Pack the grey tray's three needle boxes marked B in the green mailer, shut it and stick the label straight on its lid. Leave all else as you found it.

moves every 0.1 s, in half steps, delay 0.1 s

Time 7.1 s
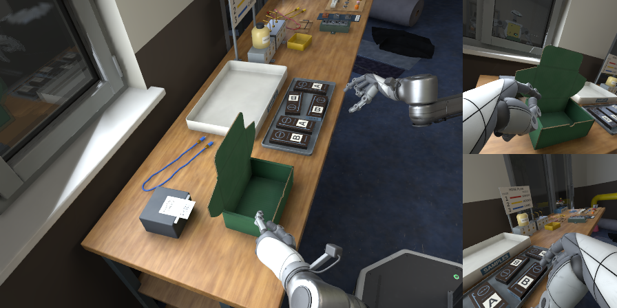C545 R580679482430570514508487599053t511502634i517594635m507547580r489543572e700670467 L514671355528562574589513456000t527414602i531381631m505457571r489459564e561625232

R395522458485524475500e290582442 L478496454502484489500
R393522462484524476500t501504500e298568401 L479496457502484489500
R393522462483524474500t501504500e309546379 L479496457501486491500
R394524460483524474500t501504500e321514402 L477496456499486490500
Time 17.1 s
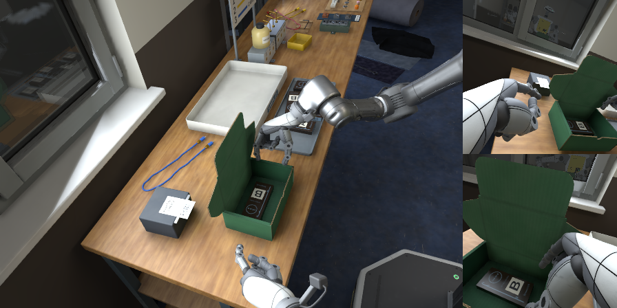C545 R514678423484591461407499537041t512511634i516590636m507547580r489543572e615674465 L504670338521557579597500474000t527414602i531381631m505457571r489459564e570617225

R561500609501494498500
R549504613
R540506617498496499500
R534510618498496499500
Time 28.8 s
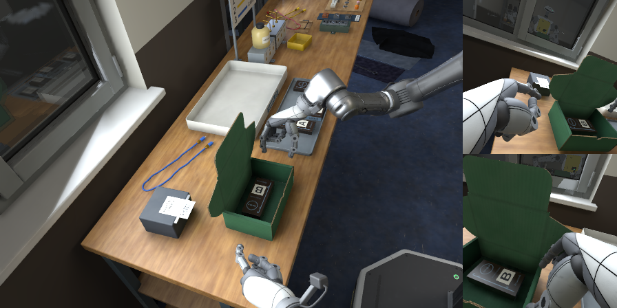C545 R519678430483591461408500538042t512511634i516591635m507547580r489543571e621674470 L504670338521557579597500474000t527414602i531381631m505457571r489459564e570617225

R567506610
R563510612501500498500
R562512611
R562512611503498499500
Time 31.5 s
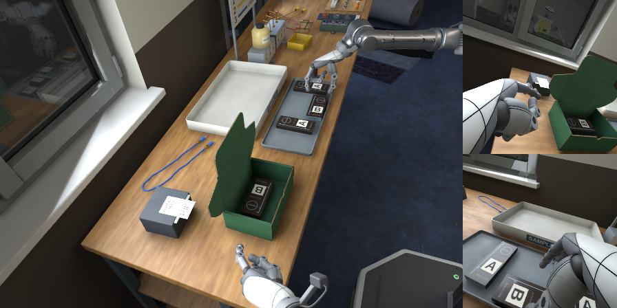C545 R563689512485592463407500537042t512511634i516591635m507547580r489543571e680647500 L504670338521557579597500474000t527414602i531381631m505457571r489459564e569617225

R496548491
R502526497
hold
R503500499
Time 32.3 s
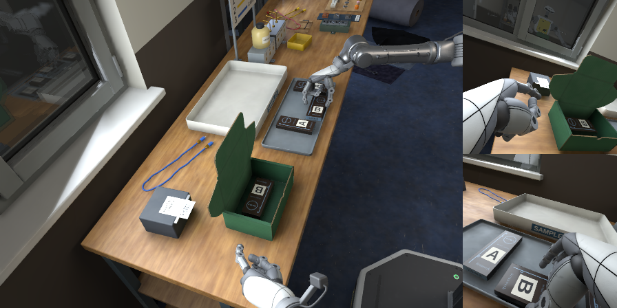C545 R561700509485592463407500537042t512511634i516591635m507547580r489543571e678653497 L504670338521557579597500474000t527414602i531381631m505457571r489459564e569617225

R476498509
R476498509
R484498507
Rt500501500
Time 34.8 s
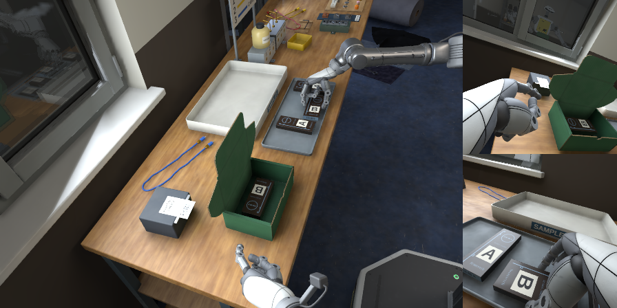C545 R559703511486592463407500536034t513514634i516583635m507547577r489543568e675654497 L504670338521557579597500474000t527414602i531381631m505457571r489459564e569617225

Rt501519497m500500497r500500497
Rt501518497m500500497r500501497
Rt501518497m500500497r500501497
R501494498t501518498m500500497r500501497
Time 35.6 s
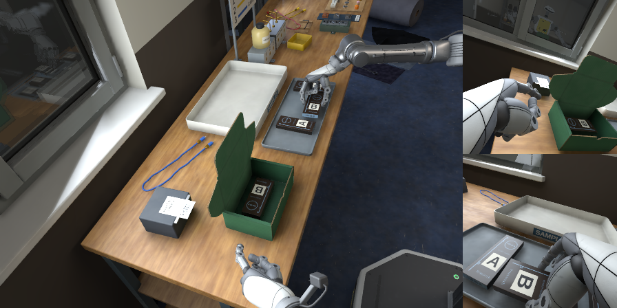C545 R557697507486592463407500536034t513515634i517583635m507547569r489545561e675653498 L504670339521557579597500474000t527414602i531381631m505457571r489459564e570617225

R448452392500502500500t501518497m500501499
R447454389t501518498
R445458388t501518498
R446460387t501518498
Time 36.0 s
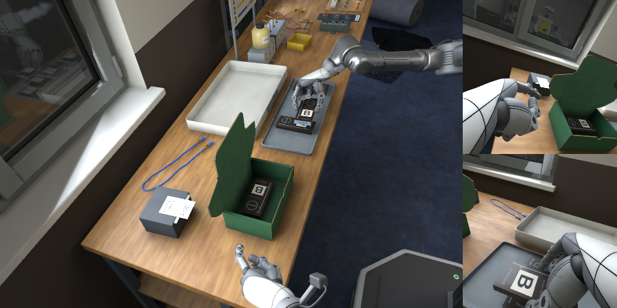C545 R546687485486592464407500537035t513515634i517583635m507549568r489547560e666659495 L504670338521557579597500474000t527414602i531381631m505457571r489459564e569617225

R446466387t501518497
R446470387t501518497
R445474386t501518497
R445476386t501518497
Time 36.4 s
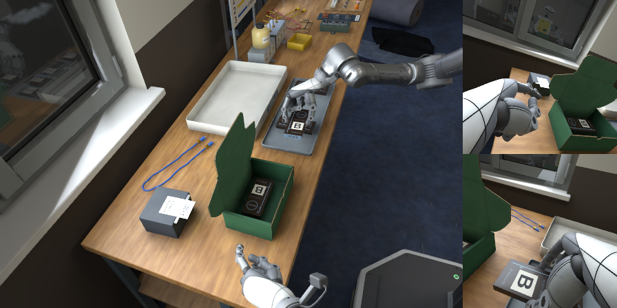C545 R535681462486592464407500537035t513515634i517583635m507549568r489547560e650666490 L504670338521557579597500474000t527414602i531381631m505457571r489459564e570617225

R445480386t501518498
R442482386t501518498
R437488390499502502500t501518498
R434492391t501518497
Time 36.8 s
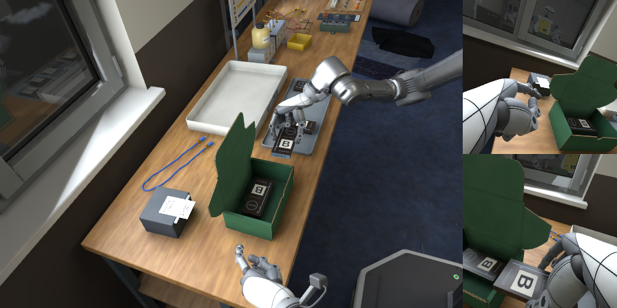C545 R523677438486592464407500537035t513515634i517583635m507549568r489547560e630671479 L504670338521557579597500474000t527414602i531381631m505457571r489459564e570617225

R432494392t501518497
R432494392t501518497
R432494395500502500500t501518497
R438494400t501518498
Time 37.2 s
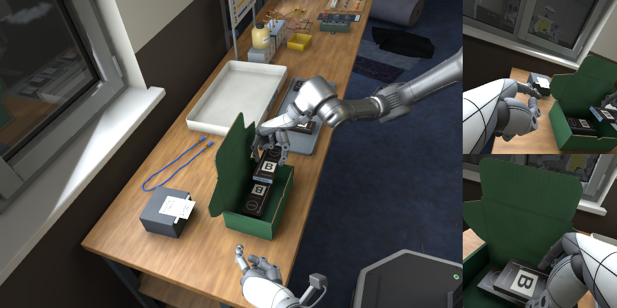C545 R508677416485592463407500538035t513515634i517583635m507549568r489547560e610673464 L504670338521557579597500474000t527414602i531381631m505457571r489459564e570617225

R462496435t502518498
R488498477t502518498
Rt502518497
Rt502518497
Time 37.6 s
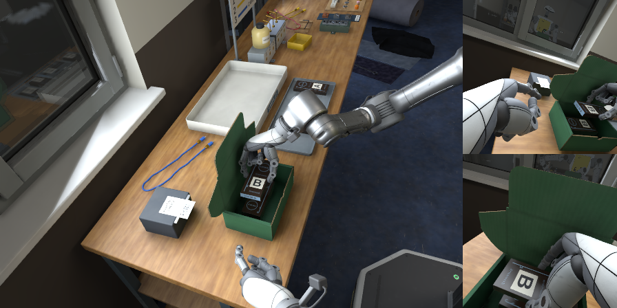C545 R501676404485592464408500538035t513515634i517583635m507549568r489547560e600672454 L504670338521557579597500474000t527414602i531381631m505457571r489459564e570617225

Rt502518497
Rt502518498
Rt502518498
R501498503t502518498
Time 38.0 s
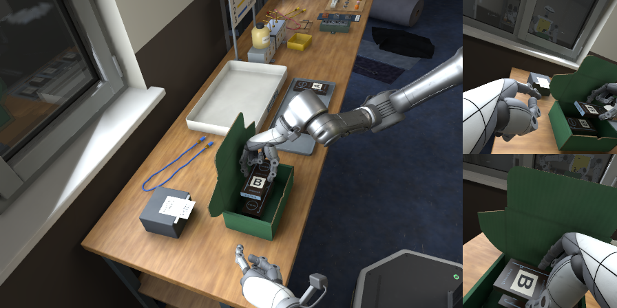C545 R501676405485592464408500538035t513515634i517583635m507549568r489547560e600672454 L504670338521557579597500474000t527414602i531381631m505457571r489459564e570617225

hold
hold
hold
R501530498e509506501
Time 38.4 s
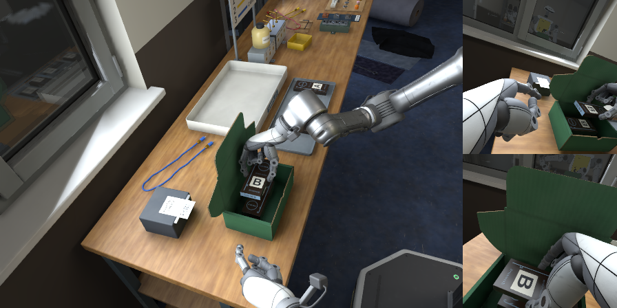C545 R501676405485592464408500538035t513515634i517583635m507549568r489547560e600672454 L504670338521557579597500474000t527414602i531381631m505457571r489459564e570617225

R498564496e519514495
R497578498e526520492
R500566500e522518490
R504550500e517514494
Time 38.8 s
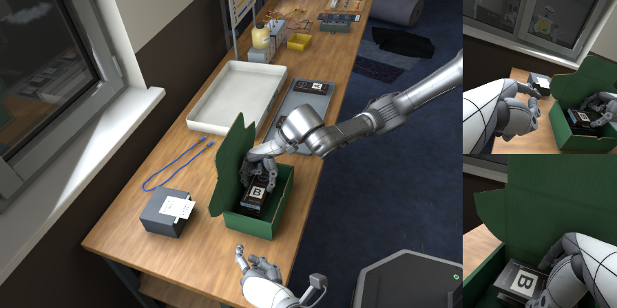C545 R500689405485592464408500538035t513515634i517583635m507549568r489547560e603674453 L504670338521557579597500474000t527414602i531381631m505457571r489459564e570617225

R504534500t502514498i501487498
R502516501t500505500i500496500
Rt500499500i500501500
hold
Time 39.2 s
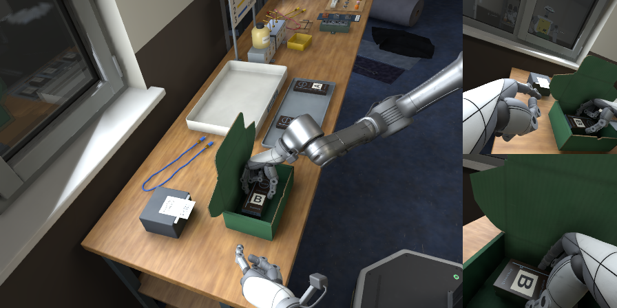C545 R500695404485592464408500538036t513514634i517584635m507549568r489547560e606676452 L504670338521557579597500474000t527414602i531381631m505457571r489459564e570617225

hold
Rt500499500i501500500
Rt499497500i500502500
Rt499496500i500503500
Rt500498500
Rt500501500i500503500m500499505r500498505
Rm500499506r500499505
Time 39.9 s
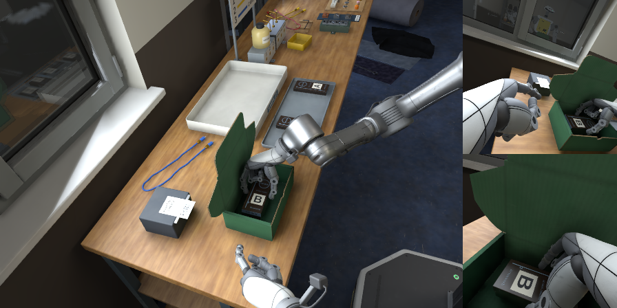C545 R500695404485592464408500538043t512510634i517588635m507549568r489547560e606676452 L504670338521557579597500474000t527414602i531381631m505457571r489459564e570617225

Rm500500506r500499506
Rm500500507r500499505
Ri499500500m500500506r500499505
Rm500499505r500498504
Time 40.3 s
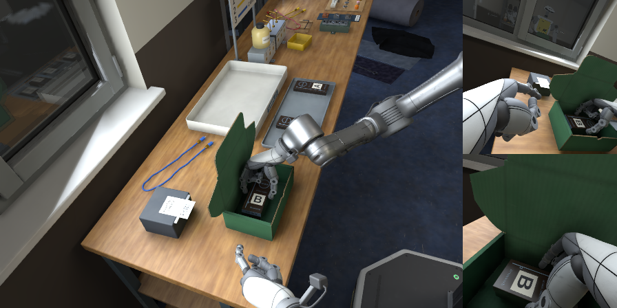C545 R500695404485592464408500538042t512511634i517590635m507548575r489545567e606676452 L504670338521557579597500474000t527414602i531381631m505457571r489459564e570617225

R504492500 L502498504
R507456500499500502500 L500494523504502500500
R507418500496500502500 L497490545508502498500
R508398498493500503500 L497488556509502496500
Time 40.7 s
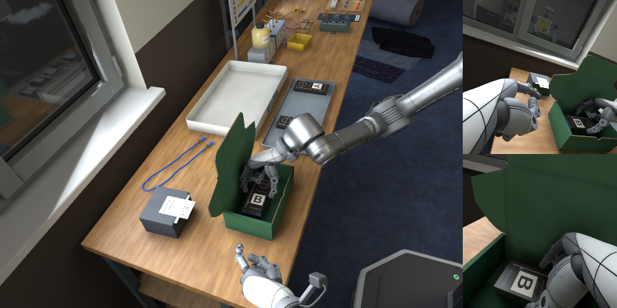C545 R500692404485592463408500539041t512511634i516590635m507547580r489543571e606676452 L504670340521556580597500474000t527414602i531381631m505457571r489459564e569618226

R510398494492500502500e467476508 L497488556509502496500
R515396490488500504500e471478506 L497490556510502499500
R517398487484500507500e477482500 L497488556510502499500
R519400483479500508500e478482506 L497488556511502497500
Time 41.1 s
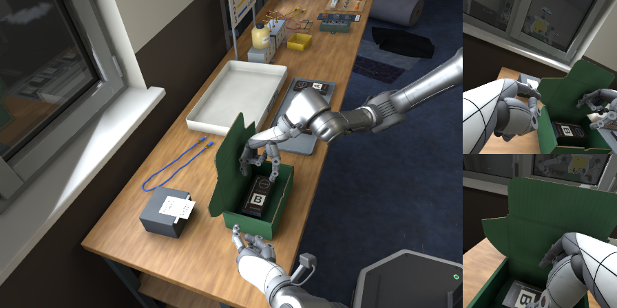C545 R502671403482589458408500539041t512511634i516590635m507547580r489543571e600672454 L503668351524550583596500472000t527414602i531381631m505457571r489459564e563626231

R519400483479500508500e476472521 L497488556509502496500
R519402483479500508500e475474518 L496490558509502496500
R520402482478498510500e476480502 L496488558510502499500
R521402480476498509500e475484495 L495490555510502499500
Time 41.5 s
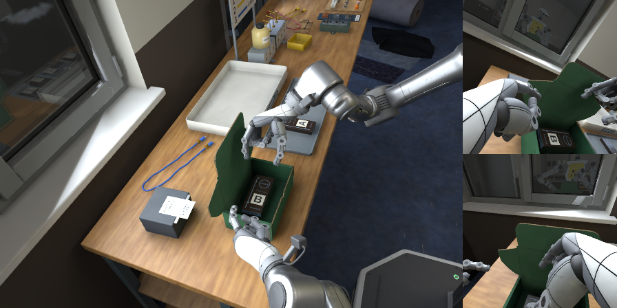C545 R505650399477581446408500539041t512511634i516590635m507547580r489543571e596667456 L501666363527543586596499471000t527414602i531381631m505457571r489459564e557633238

R520408482479500508500e474470517 L495488551508502498500
R513440489487500506500e481472524 L498492534505502499500
Re494486515 L502496513503500499500
hold
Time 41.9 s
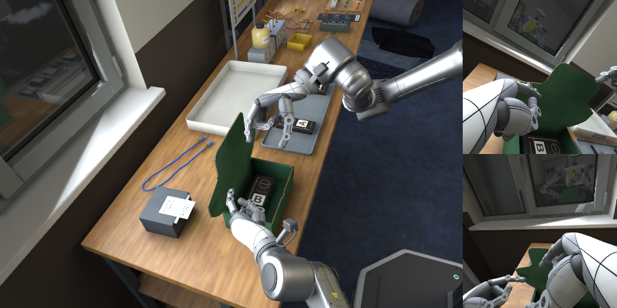C545 R508633395472571435408500539041t512511634i516590635m507547580r489543571e591662458 L500664373529538588595500469000t527414602i531381631m505457571r489459564e553640244

hold
hold
hold
R503498502 L503498502
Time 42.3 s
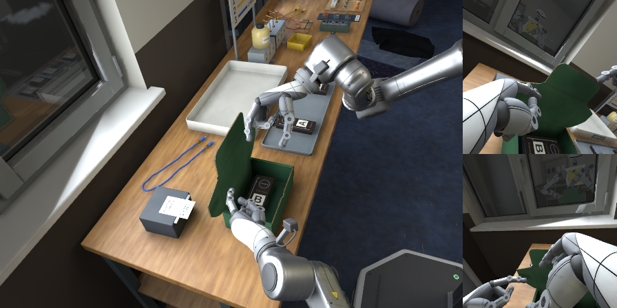C545 R508633395472571435408500539041t512511634i516590635m507547580r489543571e591662459 L500664373529537588595500469000t527414602i531381631m505457571r489459564e553640244

L505496503
hold
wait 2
Rt501503500i501504500m500500501
Rt504525501i502521497m499499516r500499507
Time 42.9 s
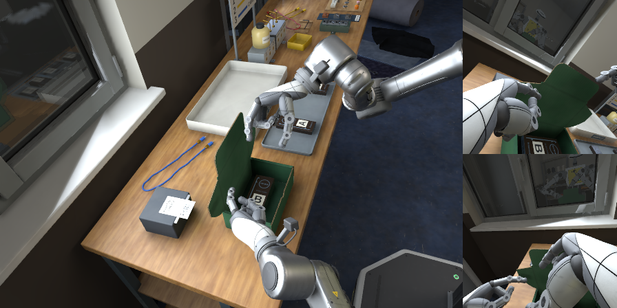C545 R508633395472571435408500539041t512511634i516590635m507547580r489543571e591662459 L501664373529537588595500469000t527414602i531381631m505457571r489459564e553640245

Rt509554494i506544487m497531549r499509536
Rt514575477i508552476m497588547r495553557
Rt514567467i509536478m499609513r493601533
Rt509542472i507517486m501580483r494597498
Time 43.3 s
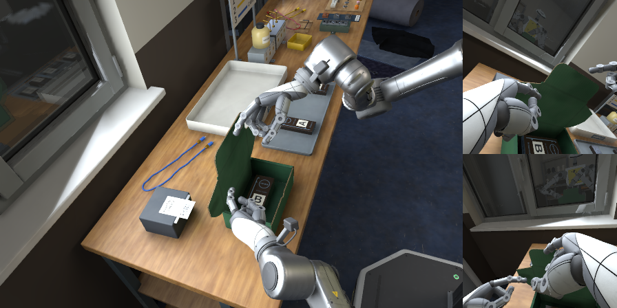C545 R508633395473571435408500539028t521563629i521633623m504580632r488555612e591662459 L501664373529537588595500469000t527414602i531381631m505457571r489459564e553640245

Rt504517485i504509492
Ri502504497m500506495
Rt500498501i502493507m500473516r500493505
Rt499492502i502482516m500414513r503441520
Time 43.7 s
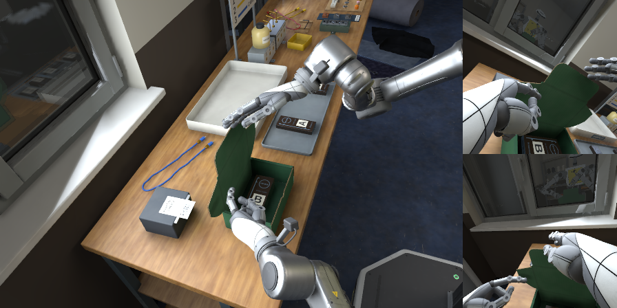C545 R508633395472571435408500539037t530603602i528653607m505659616r482651611e591662459 L500664373529537588595500469000t527414602i531381631m505457571r489459564e553640244

Rt498487500i502474519m501390469r507397492
Rt498486499i501474515m501421439r507407447
Rt498490500r506453439
Rt499494501
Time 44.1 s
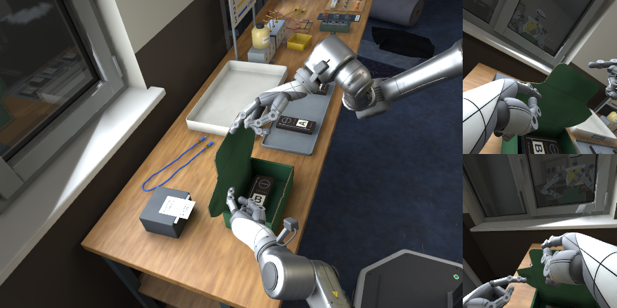C545 R508633395473571435408500539000t528592602i531626628m506545595r488547603e591662459 L500664373529537588595500469000t527414602i531381631m505457571r489459564e553640244

Rt500497500
Rm501500497r500501494
R482498499t500499501r500502495 L503500511
R447498499t500499500 L502502527
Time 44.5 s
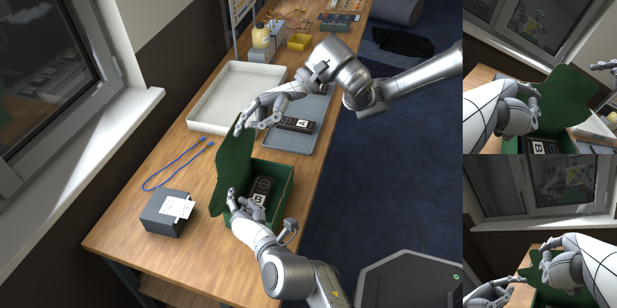C545 R508633395473571435408500539000t527586602i531618631m505542576r489539567e591662459 L500664373529537588595500469000t527414602i531381631m505457571r489459564e553640244

R425504497m500500497 L497502536500498500500
R423516496t500499500 L494500534
R445532495499500502500 L495498525
R476546493499500502500 L494496518
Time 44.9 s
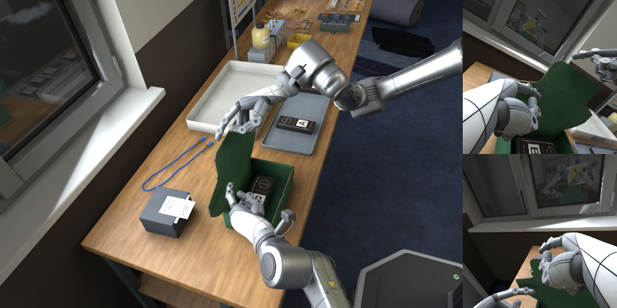C545 R495634394473571435408500538000t527586601i531618631m505543575r489541563e586659456 L499664379528537589595500470000t527414602i531381631m505457571r489459564e551645249

R507544492m500500497 L497496510
R529524490
R540508487
R542502483m501500497e514508511 L502498501
